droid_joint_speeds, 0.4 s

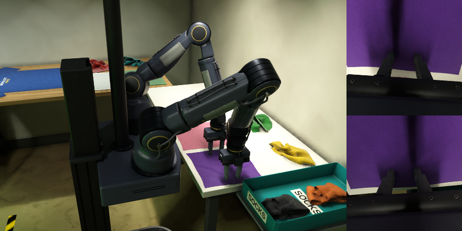R joints 7 55 18 116 -74 36 -14, 387 -125 813, 0 0 -100, 100 -3 0, 40. L joints -22 58 -5 111 -39 23 -34, 393 55 813, 0 0 -100, -100 3 0, 40. Torso joints 565. Base. Camera -120 -1005 1568, 25 86 -44, 96 -28 1

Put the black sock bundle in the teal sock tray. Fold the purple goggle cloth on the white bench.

[0.01, 0.00, 0.00, 0.00, 0.00, 0.00, -0.01, 0.73, -0.01, 0.00, 0.00, 0.00, 0.00, 0.00, 0.00, 0.73, -0.001, 0.000, 0.000, 0.000]
